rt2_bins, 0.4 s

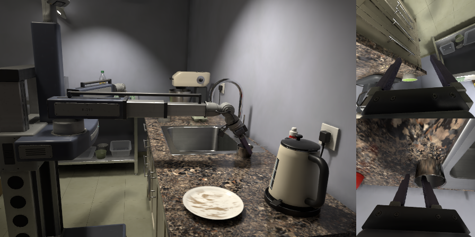R 888 -237 953, 53 -2 -85, 3 100 0, 32. L 315 649 959, 28 50 -82, -87 48 0, 80. Camera 328 -1356 1396, 17 96 -24, 98 -17 3

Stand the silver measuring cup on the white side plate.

0 128 128 128 128 128 128 254 128 128 128 128 128 128 0
